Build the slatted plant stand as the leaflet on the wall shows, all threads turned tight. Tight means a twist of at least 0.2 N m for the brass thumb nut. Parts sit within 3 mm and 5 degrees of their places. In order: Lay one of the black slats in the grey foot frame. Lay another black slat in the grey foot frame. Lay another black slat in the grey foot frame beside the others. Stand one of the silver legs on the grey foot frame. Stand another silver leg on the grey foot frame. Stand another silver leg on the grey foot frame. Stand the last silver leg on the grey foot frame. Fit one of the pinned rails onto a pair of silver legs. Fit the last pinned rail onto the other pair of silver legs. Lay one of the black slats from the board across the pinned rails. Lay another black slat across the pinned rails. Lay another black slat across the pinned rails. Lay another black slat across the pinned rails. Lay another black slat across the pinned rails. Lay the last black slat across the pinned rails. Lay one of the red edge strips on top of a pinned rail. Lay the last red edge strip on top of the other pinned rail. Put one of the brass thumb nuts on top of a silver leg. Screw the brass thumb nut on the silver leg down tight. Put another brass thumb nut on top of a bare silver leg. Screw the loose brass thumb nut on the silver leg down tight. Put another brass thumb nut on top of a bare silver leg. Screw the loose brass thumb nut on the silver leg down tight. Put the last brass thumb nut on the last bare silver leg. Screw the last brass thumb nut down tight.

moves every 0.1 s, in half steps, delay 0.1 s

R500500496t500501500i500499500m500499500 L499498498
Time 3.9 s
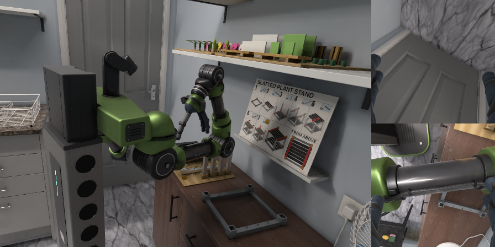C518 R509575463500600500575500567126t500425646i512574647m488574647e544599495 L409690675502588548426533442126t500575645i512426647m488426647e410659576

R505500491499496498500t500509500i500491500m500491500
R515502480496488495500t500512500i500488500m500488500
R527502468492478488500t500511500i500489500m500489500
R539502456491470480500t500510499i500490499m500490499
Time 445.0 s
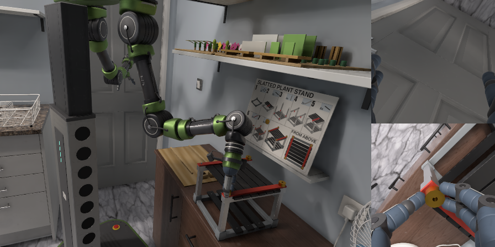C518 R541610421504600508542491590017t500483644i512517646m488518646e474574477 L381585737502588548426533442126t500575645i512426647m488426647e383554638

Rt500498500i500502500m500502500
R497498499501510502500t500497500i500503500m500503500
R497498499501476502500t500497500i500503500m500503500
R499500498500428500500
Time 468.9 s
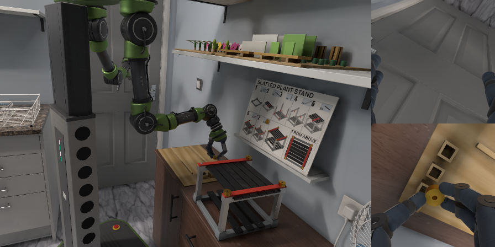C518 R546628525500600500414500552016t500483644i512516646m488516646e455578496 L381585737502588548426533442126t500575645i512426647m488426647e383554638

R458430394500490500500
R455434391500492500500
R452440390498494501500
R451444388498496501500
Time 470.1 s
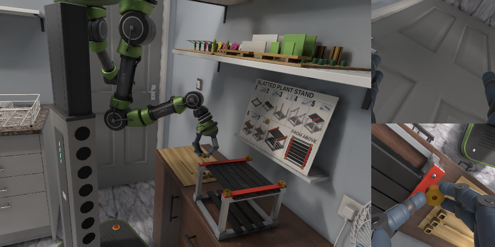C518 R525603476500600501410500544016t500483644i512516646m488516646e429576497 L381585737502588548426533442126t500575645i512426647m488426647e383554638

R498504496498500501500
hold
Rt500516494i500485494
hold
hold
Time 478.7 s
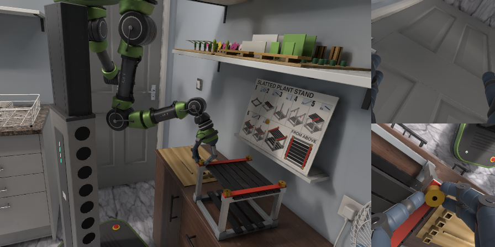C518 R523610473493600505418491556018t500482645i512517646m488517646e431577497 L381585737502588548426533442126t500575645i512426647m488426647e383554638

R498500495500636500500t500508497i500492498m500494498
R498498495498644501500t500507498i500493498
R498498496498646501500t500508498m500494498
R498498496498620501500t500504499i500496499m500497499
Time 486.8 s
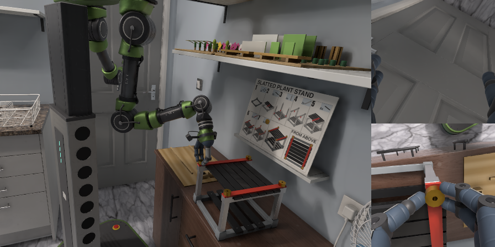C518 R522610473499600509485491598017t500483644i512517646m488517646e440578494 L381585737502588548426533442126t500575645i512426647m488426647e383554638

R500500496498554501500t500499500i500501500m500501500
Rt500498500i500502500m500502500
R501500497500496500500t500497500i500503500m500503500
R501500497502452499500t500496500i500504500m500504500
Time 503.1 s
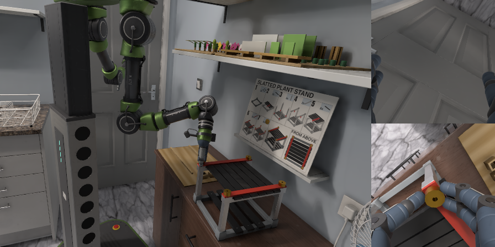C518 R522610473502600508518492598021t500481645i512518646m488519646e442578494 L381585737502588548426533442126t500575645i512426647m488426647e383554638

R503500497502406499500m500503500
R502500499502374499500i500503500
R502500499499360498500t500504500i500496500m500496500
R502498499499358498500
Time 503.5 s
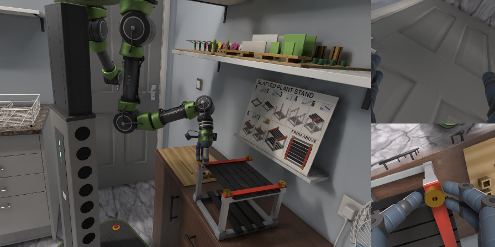C518 R523610473497600509475491596028t500477645i512521646m488522646e438578495 L381585737502588548426533442126t500575645i512426647m488426647e383554638

R502498499498364496500
R503500497500402496500i500499500m500499500
R501500497501456497500t500507497i500495498m500496498
R500500496500528500500t500512495i500491497m500492497
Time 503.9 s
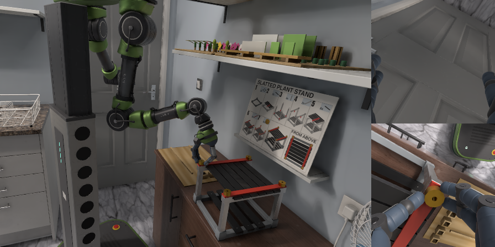C518 R523610473493600504413492548021t500481645i512518647m488519646e431576498 L381585737502588548426533442126t500575645i512426647m488426647e383554638

R498500495500588500500m500492497
R498500495500626500500i500492497m500492497
R496498495500642500500t500511496i500491497m500491497
R496498495498644501500t500512496i500490497m500490497
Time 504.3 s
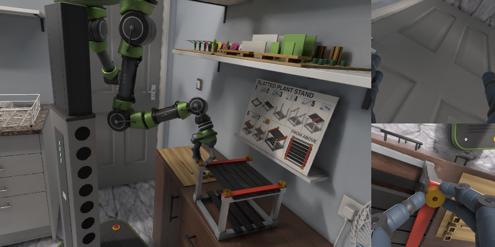C518 R523610473495600508445491583017t500483644i512516646m488517645e435577495 L381585737502588548426533442126t500575645i512426647m488426647e383554638

R498498496498638501500t500509497i500492498m500493498
R498498496498598501500t500503499i500498499m500498499
R498498496498552501500t500499500i500501500m500501500
R498500496500518500500t500498500i500502500m500502500
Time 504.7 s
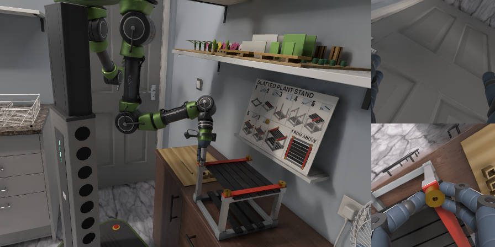C518 R522610473501600508510492599017t500483644i512517646m488517646e441578494 L381585737502588548426533442126t500575645i512426647m488426647e383554638

R501498497500496500500t500497500i500503500m500503500
R501500497502454499500t500497500i500503500m500503500
R502500499500408500500
R502500499500374500500t500498500i500503500
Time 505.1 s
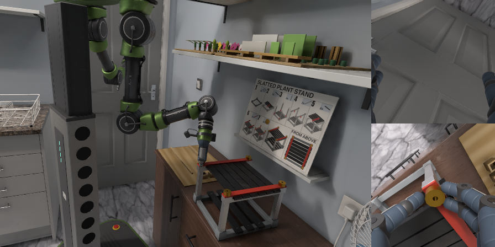C518 R522610472501600508510492599023t500480644i512520646m488521646e442578494 L381585737502588548426533442126t500575645i512426647m488426647e383554638

R502500499500360500500t500502501i500497500m500497501
R502500499499356498500
R504500498501364497500t500503501
R503498497500402496500t500501500i500499500m500499500
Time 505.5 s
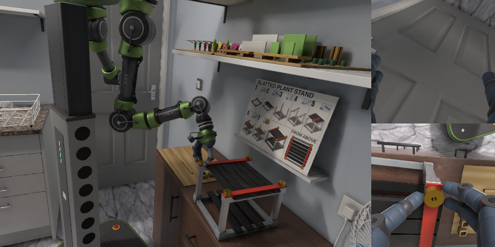C518 R522610473494600507438491578023t500479645i512519646m488520647e433577496 L381585737502588548426533442126t500575645i512426647m488426647e383554638

R502498495499456498500t500507497i500495498m500495498
R498500496500528500500t500512495i500490497m500490497
R498500496500588500500t500508497i500493498m500494498
R498500495500626500500t500508498m500494498
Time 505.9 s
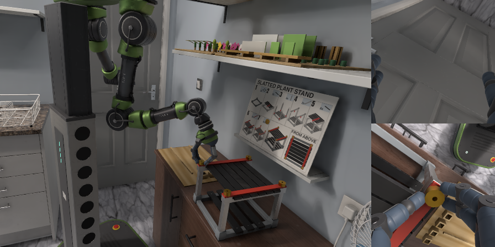C518 R523610473493600504414491551018t500482644i512517646m488517646e431577497 L381585737502588548426533442126t500575645i512426647m488426647e383554638

R498500495500642500500
R498500495498644501500i500494498m500494498
R498500496498638501500t500506498i500495499m500495499
R498498496498598501500t500502499i500498499m500498499
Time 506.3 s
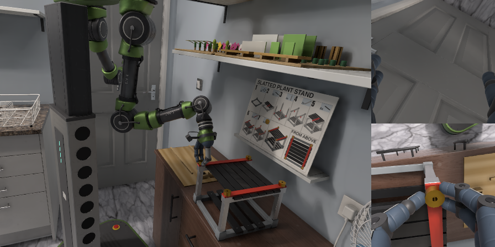C518 R522610473498600509474491596017t500483645i512516646m488517646e437578495 L381585737502588548426533442126t500575645i512426647m488426647e383554638

R498498496498554501500t500499500i500501500m500501500
Rt500498500i500502500m500502500
R501500497t500496500i500503500m500503500
Rt500496500i500504500m500503500
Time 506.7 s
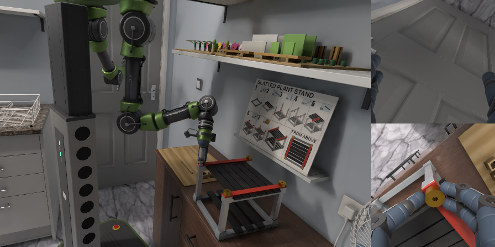C518 R522610472501600508518492598020t500481645i512518646m488519646e442578494 L381585737502588548426533442126t500575645i512426647m488426647e383554638

Rm500503500
Rt500498500i500503500
R499500498t500498500i500503500m500502500
hold
hold
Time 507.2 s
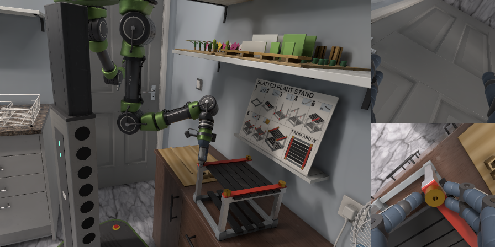C518 R522610473501600508518492598030t500476645i512523646m488523646e443578494 L381585737502588548426533442126t500575645i512426647m488426647e383554638

R497500499m500501500
Rt500499500
hold
hold
R501500497502452499500
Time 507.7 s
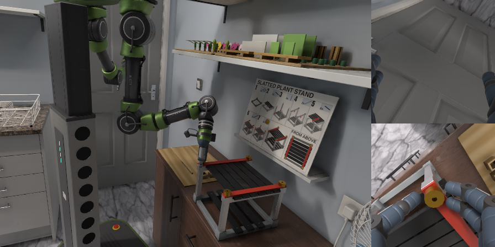C518 R522610473501600508518492598031t500475645i512524646m488524646e443578494 L381585737502588548426533442126t500575645i512426647m488426647e383554638

R503500497502404499500
R503500497502368499500
R501500497499360498500t500503500i500497500m500496500
R502500499499358498500i500496500m500495500
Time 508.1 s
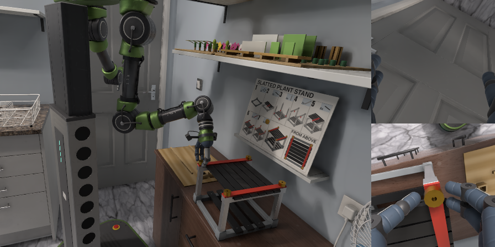C518 R522610473495600508455490589031t500475645i512523646m488523646e435577495 L381585737502588548426533442126t500575645i512426647m488426647e383554638

R502498499500364496500t500503500
R504498498500402496500t500503500i500496500m500496500
R502500495498456496500t500503500i500496500m500497500
R500500496500530500500t500503500
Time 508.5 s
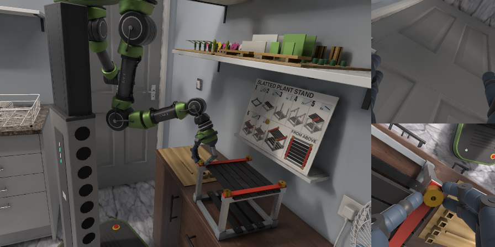C518 R523610473493600504412492548023t500479645i512519646m488519646e431576497 L381585737502588548426533442126t500575645i512426647m488426647e383554638

R498500495500588500500t500504499i500497499m500496499
R498500495500626500500t500511496i500492497m500491497
R498500495500640500500t500516493i500488495m500487495
R498500495500644500500t500514495i500490497m500489496
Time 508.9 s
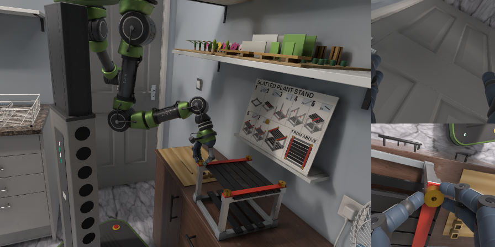C518 R522610473495600508445491583017t500482644i512516645m488516646e433577496 L381585737502588548426533442126t500575645i512426647m488426647e383554638

R498500496498638501500t500510497i500493498m500491497
R498498496498598501500t500503499i500498499m500497499
R498498496498554501500t500498500i500501500m500501500
Rt500497500i500502500m500502500
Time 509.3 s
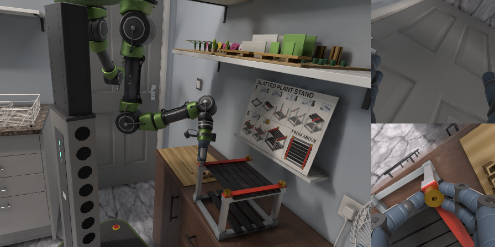C518 R522610473502600508513492599018t500482644i512516646m488517646e441578494 L381585737502588548426533442126t500575645i512426647m488426647e383554638

R499500498501496502500t500496500i500503500m500503500
R501500497501452502500i500503500m500503500
R504500498502406499500i500503500
R504500498502374499500i500503500m500504500
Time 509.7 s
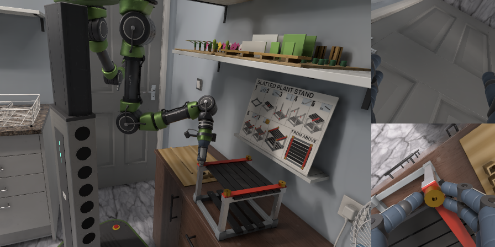C518 R522610473500600508503492600025t500478644i512519646m488520646e442578494 L381585737502588548426533442126t500575645i512426647m488426647e383554638

R502500499501360497500t500501501i500498501m500497500
R502500499499356498500t500502501m500496500
R502498499498364496500
R503498497498404496500t500504500i500498500
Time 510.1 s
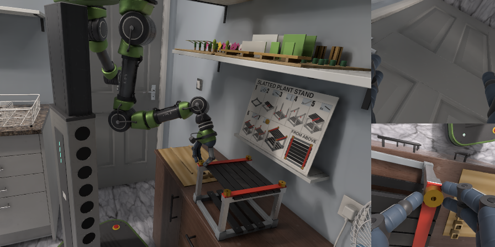C518 R523610473493600506423491563022t500479645i512518647m488518646e432577497 L381585737502588548426533442126t500575645i512426647m488426647e383554638

R500500496499456498500t500505499i500496499m500496499
R498500496500528500500t500511496i500491497m500491497
R498500495502588499500t500512495i500489496m500490496
R498500495500626500500t500511496i500491497m500491497
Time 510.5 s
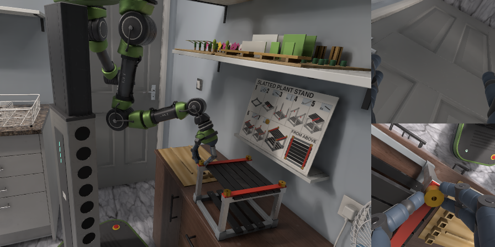C518 R523610473493600505418491556017t500482645i512516646m488516646e431576497 L381585737502588548426533442126t500575645i512426647m488426647e383554638

R498500495500640500500t500509497i500493498m500493498
R496500495498644501500
R496500495498638501500t500507498i500495498m500494498
R498498496498598501500t500502499i500498499m500498499
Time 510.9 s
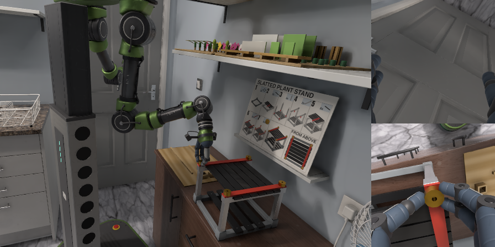C518 R522610473500600509494491599017t500482644i512516646m488516646e439578494 L381585737502588548426533442126t500575645i512426647m488426647e383554638

R498498496498554501500t500499500i500501500m500501500
Rt500498500i500502500m500502500
R501500497500496500500t500497500i500503500m500503500
R501500497502452499500t500496500i500504500m500503500
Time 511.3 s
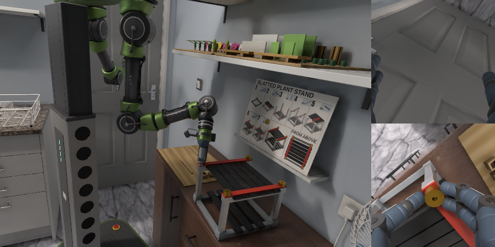C518 R522610473502600508518492598021t500480645i512518646m488518646e442578494 L381585737502588548426533442126t500575645i512426647m488426647e383554638

R504500498502406499500t500498500
R502500499500374500500t500498500i500504500m500503500
R502500499500360500500t500502501i500496500m500497500
R502500499499358498500t500503501i500496500
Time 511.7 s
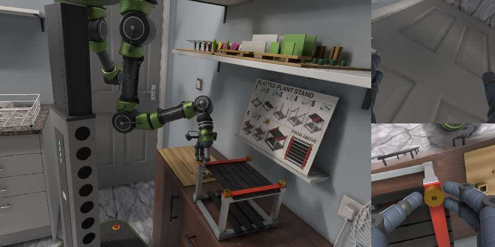C518 R522610473496600508465491593027t500477645i512522646m488521646e437578495 L381585737502588548426533442126t500575645i512426647m488426647e383554638

R504498498501364497500
R503498497500404496500t500502500i500499500m500499500
R500500496498456496500t500507497i500495498m500495498
R498500496499528498500t500510496i500493498m500493498
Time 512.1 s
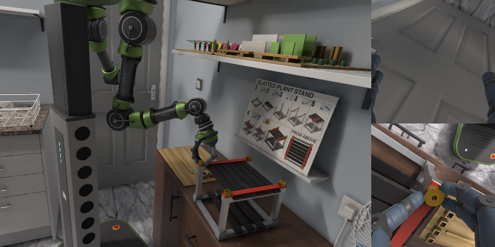C518 R523610473493600505413491548021t500480645i512518646m488518646e431577497 L381585737502588548426533442126t500575645i512426647m488426647e383554638

R498500495500588500500t500507497i500495498m500495498
R498500495501626502500i500495499
R498500495500640500500
R496500495498644501500t500508497i500494498m500494498
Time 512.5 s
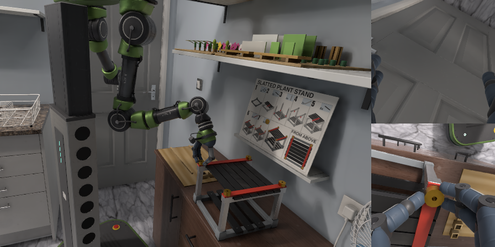C518 R522610473495600508445491583018t500482644i512517646m488516646e433577496 L381585737502588548426533442126t500575645i512426647m488426647e383554638

R497500497498638501500t500506498i500495499m500495499
R498498496498598501500t500502500i500498500m500498500
R498498496498552501500t500499500i500501500m500501500
R498500496500518500500t500498500i500502500m500502500
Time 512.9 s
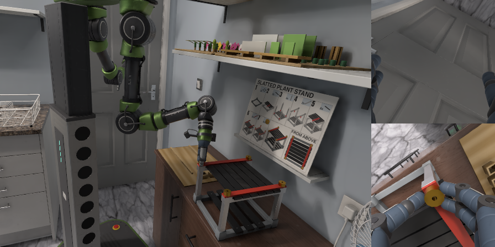C518 R522610473501600508513492599019t500481645i512517646m488517646e441578494 L381585737502588548426533442126t500575645i512426647m488426647e383554638

Rt500496500i500504500m500503500
R501500497m500503500
Rt500498500
Rt500499500i500503500m500502500
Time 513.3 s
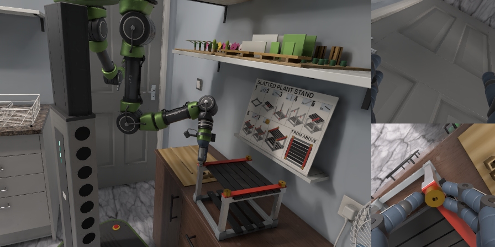C518 R522610472502600508518492598026t500478645i512521646m488520646e442578494 L381585737502588548426533442126t500575645i512426647m488426647e383554638

Rt500498500m500502500
Rt500498501m500503500
R499500498500494500500t500502501i500496500m500497501
R499500498500460500500
R501498497500428500500t500504500
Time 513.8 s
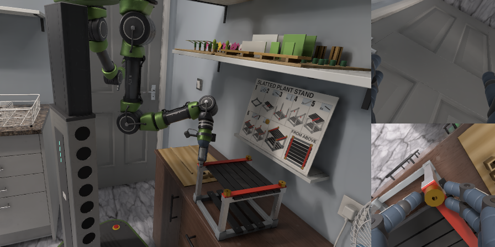C518 R522610473501600508511492599025t500478646i512520646m488521647e442578494 L381585737502588548426533442126t500575645i512426647m488426647e383554638

R501498497500432500500t500503499m500498499
R498498496500466500500t500510497i500493498m500492497
R498500496500526500500t500502499i500498499m500497499
R497500497500568500500t500504499i500497499m500496499
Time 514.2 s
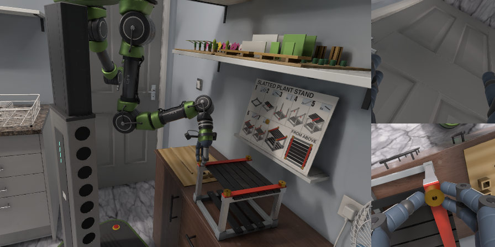C518 R522610473499600508484492598018t500482645i512517646m488518646e438578495 L381585737502588548426533442126t500575645i512426647m488426647e383554638

R498500496500568500500t500501500i500500499m500499500
Rt500497500i500504500m500503500
R499500498500516500500t500494501i500506501m500506501
R499500498500496500500t500493501i500506501m500506500
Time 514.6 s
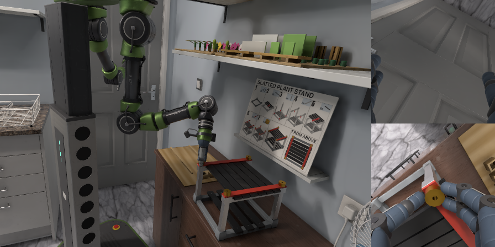C518 R522610472501600508517492598024t500479645i512520646m488520646e442578494 L381585737502588548426533442126t500575645i512426647m488426647e383554638

R501500497500454500500m500504500
R501500497500408500500t500498500
R502500499500374500500
R502500499500360500500t500505500i500496500m500496500
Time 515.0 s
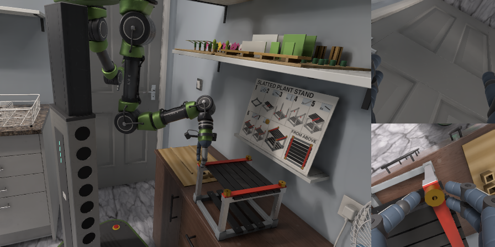C518 R522610473498600509485491599032t500475646i512524647m488524647e440578494 L381585737502588548426533442126t500575645i512426647m488426647e383554638

R502500499501356497500i500495500m500495500
R503498497501364497500t500505500i500495500
R503498497500404496500t500501500i500499500m500499500
R503500497498456496500t500507498i500495499m500495499
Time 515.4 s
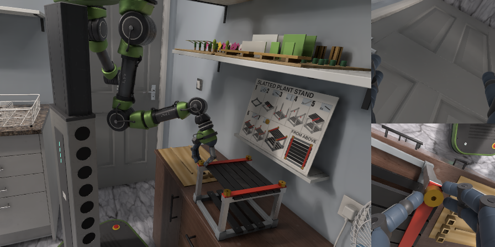C518 R523610473492600505415491551023t500479646i512519647m488520647e431577497 L381585737502588548426533442126t500575645i512426647m488426647e383554638

R498500496499528498500t500513495i500490497m500490497
R498500495500588500500t500517493i500487496m500487496
R496500495501626502500t500512496i500491497m500491497
R498500495500640500500t500511496i500493497
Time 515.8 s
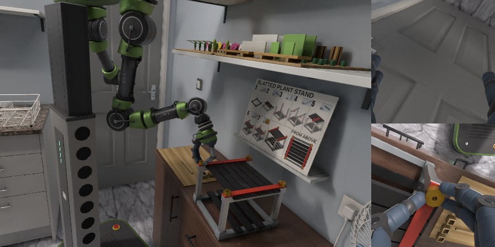C518 R523610473495600507437491577016t500483644i512516646m488517646e433577496 L381585737502588548426533442126t500575645i512426647m488426647e383554638

R496498495498644501500t500510497i500493498m500493498
R497498497498638501500t500507498i500495499m500495499
R498498496498598501500t500502499i500498499m500498499
R499500498500554500500t500499500i500501500m500501500
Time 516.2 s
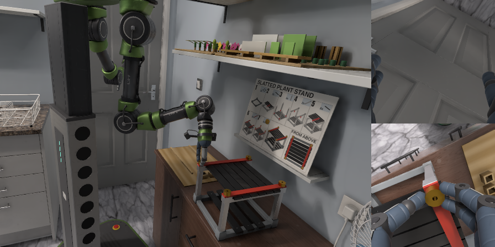C518 R522610473501600508509492599017t500483645i512517646m488517646e441578494 L381585737502588548426533442126t500575645i512426647m488426647e383554638

Rt500498500i500502500m500502500
R501500497500496500500t500497500i500503500m500503500
R501500497500452500500t500496500i500504500m500504500
R504500498500406500500
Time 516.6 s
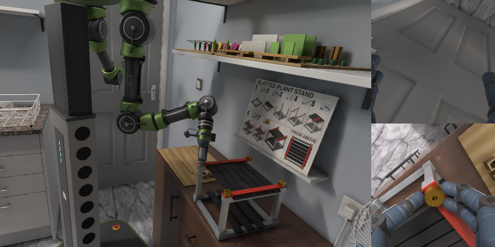C518 R522610473501600508515492599022t500480645i512519646m488520646e442578494 L381585737502588548426533442126t500575645i512426647m488426647e383554638

R504500498500374500500t500497500i500503500m500503500
R502500499500360500500t500503500i500496500m500496500
R502498499499358498500t500503501
R502498499501364497500
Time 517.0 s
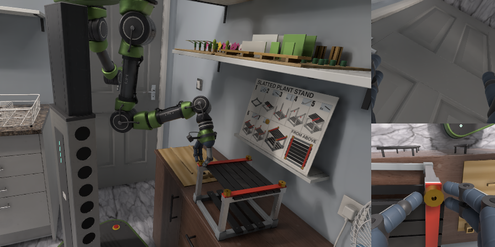C518 R523610473495600508446491584025t500478645i512520646m488521646e435577495 L381585737502588548426533442126t500575645i512426647m488426647e383554638

R502498499500404496500t500499500i500496500m500495500
R501500497499454498500t500506498i500496499m500496499
R500500496499516498500t500516494i500489496m500489496
R499500494500564500500
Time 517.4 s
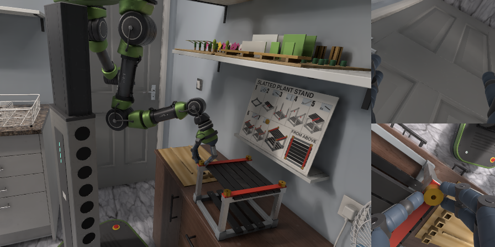C518 R523610473493600504412492547019t500480645i512517647m488516646e431576498 L381585737502588548426533442126t500575645i512426647m488426647e383554638

R499500494500594500500i500489495
R498500495500606500500t500513494i500488495m500490496
R498500495500608500500i500489496
R498498495500608500500
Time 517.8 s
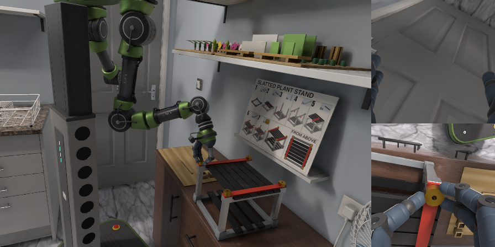C518 R523610473496600508447491585016t500483644i512516646m488515646e433577496 L381585737502588548426533442126t500575645i512426647m488426647e383554638

R498498496500608500500i500489496
R498498496498604501500t500511496i500490497m500491497
R498498496498574501500t500504499i500497499m500497499
R498498496501540502500t500499500i500501500m500501500
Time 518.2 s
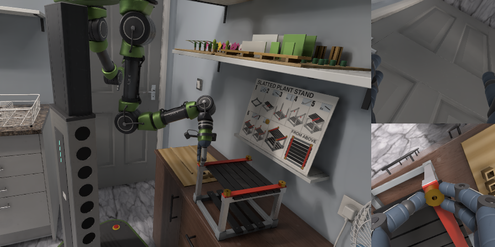C518 R522610473501600508507492599016t500483644i512516646m488516646e440578494 L381585737502588548426533442126t500575645i512426647m488426647e383554638

R498500496501514502500t500498500i500503500m500502500
R501500497t500497500i500504500m500502500
Rt500496500i500504500m500502500
Rt500497500
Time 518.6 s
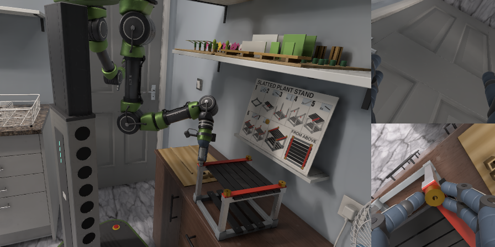C518 R522610472501600508518492598022t500480644i512519646m488519646e443578494 L381585737502588548426533442126t500575645i512426647m488426647e383554638

Rt500499500i500502500m500503500
Rt500499501i500502500m500503500
Rt500498501i500502500m500503500
hold
R499500498500478500500
R501500497502438499500t500499500m500501500
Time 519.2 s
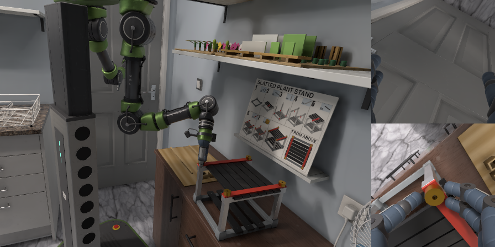C518 R522610472501600508517492598030t500476645i512523646m488523646e443578494 L381585737502588548426533442126t500575645i512426647m488426647e383554638

R502500499502400499500t500499500i500501500
R502500499499378498500
R502498499499372498500
R500500500499372498500
